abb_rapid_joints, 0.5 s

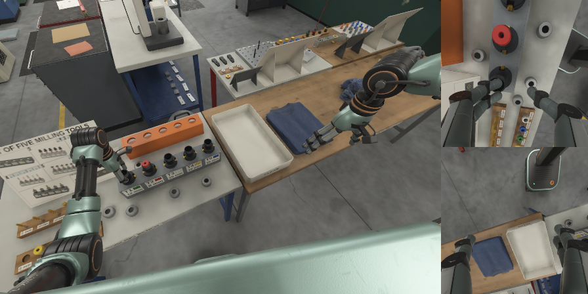R joints -17 116 123 -77 61 123, 394 -395 421, 0 0 -100, 0 100 0, 126, tips 0 -75 146, 12 74 147, -12 74 147. L joints 19 13 84 12 -104 22, 519 324 201, 0 0 -100, -92 -39 0, 41, tips 0 30 145, 12 -28 146, -12 -28 146. Torso joints 924. Base. Camera 125 -12 875, 56 -9 -82, -16 -99 0
T_ROB_R: MoveAbsJ [-17.1,116.5,122.7,-76.8,61.3,123.4], vmax, fine, tool0;
T_ROB_R: g_MoveTo 126.1;
T_ROB_R: Set_thumb [0.0,-74.9,145.6];
T_ROB_R: Set_index [11.5,73.7,146.7];
T_ROB_R: Set_middle [-11.5,73.7,146.7];
T_ROB_L: MoveAbsJ [19.5,13.0,84.3,12.4,-103.5,21.8], vmax, fine, tool0;
T_ROB_L: g_MoveTo 40.8;
T_ROB_L: Set_thumb [0.0,29.6,145.3];
T_ROB_L: Set_index [11.5,-28.4,146.4];
T_ROB_L: Set_middle [-11.5,-28.2,146.3];
Set_torso [924.0];
Set_base [0.0,0.0,0.0];

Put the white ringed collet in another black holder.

T_ROB_R: MoveAbsJ [-17.3,116.8,122.6,-76.7,61.1,123.3], vmax, fine, tool0;
T_ROB_R: Set_index [11.5,73.6,146.8];
T_ROB_R: Set_middle [-11.5,73.6,146.8];
T_ROB_L: MoveAbsJ [5.4,29.8,87.3,29.8,-92.9,23.6], vmax, fine, tool0;
T_ROB_L: Set_thumb [0.0,29.2,145.2];
T_ROB_L: Set_middle [-11.5,-29.2,146.3];
Set_base [0.0,-0.2,0.0];
